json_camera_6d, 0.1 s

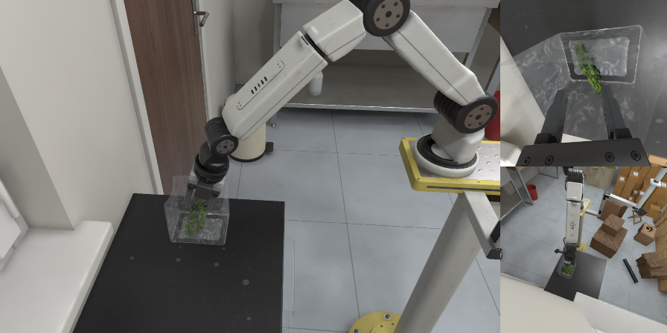R -111 77 860, -30 70 65, 95 29 13, 38. Camera 712, -1 -76 -65
{"arm": {"position": [-0.111, 0.077, 0.860], "rotation": [0.100, -0.652, 0.752, 0.949, 0.290, 0.125], "gripper": 0.038}}

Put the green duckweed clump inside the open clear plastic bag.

{"arm": {"position": [-0.110, 0.049, 0.836], "rotation": [0.100, -0.651, 0.753, 0.945, 0.300, 0.133], "gripper": 0.046}}
